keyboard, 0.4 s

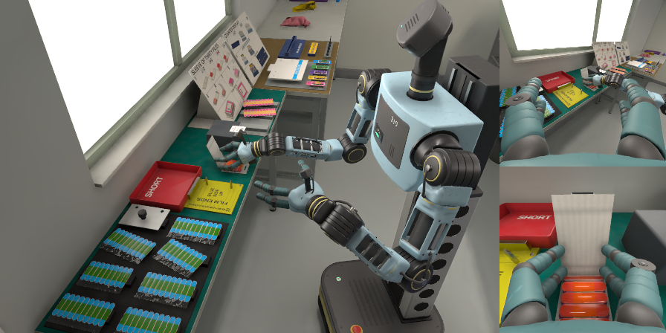R -130 838 1170, -90 38 20, 21 0 98, 50, tips 19 -32 131, 19 34 131, -19 34 131, -19 -32 131. L 61 615 756, -51 12 85, 85 -7 52, 112, tips 19 66 131, 19 -66 131, -19 -66 131, -19 66 131. Base. Camera 1675, -2 60 80, 100 3 0

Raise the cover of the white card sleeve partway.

R> d4 f1 s1 i1 j6 x15
